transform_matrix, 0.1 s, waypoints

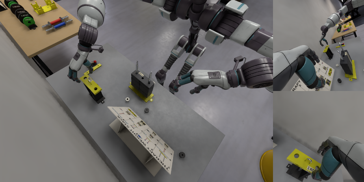R 857 -249 243, 2 -1 -100, 100 -1 2, 72, tips 21 12 153, 30 104 155, 6 105 155. L 596 266 386, 18 -24 -95, -58 76 -30, 66, tips 22 -15 153, 30 -101 154, 5 -102 155. Base. Camera 983 300 881, -38 -33 -87, -70 72 3
right matrix: 0.007 1.000 0.020 0.857 1.000 -0.006 -0.007 -0.249 -0.007 0.020 -1.000 0.243; gripper: 0.072; thumb: 0.021 0.012 0.153; index: 0.030 0.104 0.155; middle: 0.006 0.105 0.155
left matrix: -0.794 -0.581 0.179 0.596 -0.608 0.756 -0.244 0.266 0.007 -0.302 -0.953 0.386; gripper: 0.066; thumb: 0.022 -0.015 0.153; index: 0.030 -0.101 0.154; middle: 0.005 -0.102 0.155
base: 0.000 0.000 0.000

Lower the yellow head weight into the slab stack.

right matrix: 0.007 1.000 0.020 0.854 1.000 -0.007 -0.008 -0.230 -0.008 0.020 -1.000 0.232; gripper: 0.073; thumb: 0.021 0.011 0.153
left matrix: -0.793 -0.583 0.178 0.597 -0.609 0.753 -0.248 0.266 0.011 -0.305 -0.952 0.386; gripper: 0.067; thumb: 0.022 -0.014 0.154; index: 0.030 -0.101 0.155; middle: 0.005 -0.101 0.154
base: 0.001 0.000 0.000
